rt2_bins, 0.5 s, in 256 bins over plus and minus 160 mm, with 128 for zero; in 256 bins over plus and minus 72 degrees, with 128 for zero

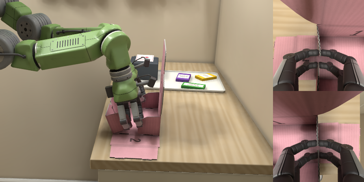R 580 -170 29, 26 0 -97, 2 -100 0, 0, tips 19 -8 129, 18 6 129, -18 7 131, -18 -7 130. L 582 36 21, 43 0 -90, 1 -100 0, 0, tips 18 10 128, 18 -6 127, -18 -8 128, -18 7 128. Base. Camera 643 -1129 481, -6 94 -34, 100 7 3

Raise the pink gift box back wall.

0 129 128 126 128 124 128 255 128 128 128 128 128 128 128 128 128 128 128 128 129 129 138 128 128 128 236 128 133 129 128 121 129 128 122 128 128 134 129 128 128 128
